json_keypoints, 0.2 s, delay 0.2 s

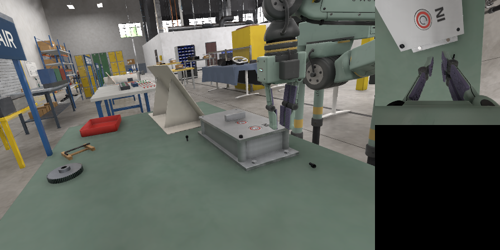R 614 27 975, 0 0 -100, -79 61 1, 18. Base. Camera 1068 248 1139, -60 -74 -30, -75 65 -12
{"arm": {"points": [614.9, 26.3, 1094.9, 629.6, 14.9, 974.8, 599.1, 38.3, 975.0]}, "base": [0.0, 0.0, 0.000]}

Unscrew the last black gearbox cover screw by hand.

{"arm": {"points": [647.7, -20.2, 1095.4, 648.2, -39.7, 975.5, 648.3, -1.2, 975.4]}, "base": [0.1, 0.0, 0.000]}
